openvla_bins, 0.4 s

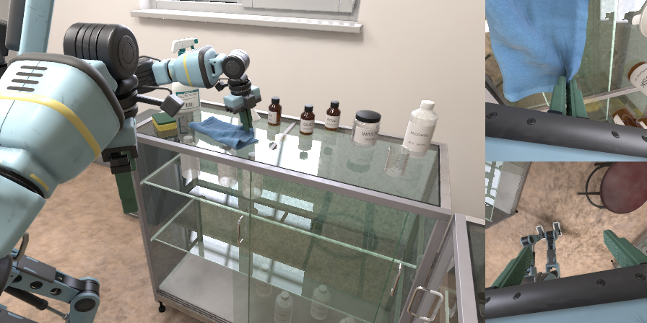R -184 34 548, 0 86 51, 28 49 -83, 110. L 17 -114 1097, 17 82 54, 76 -46 46, 4. Camera 1453, 0 -86 -50

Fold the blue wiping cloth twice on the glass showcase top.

128 128 128 128 128 128 255 130 133 130 128 128 128 0
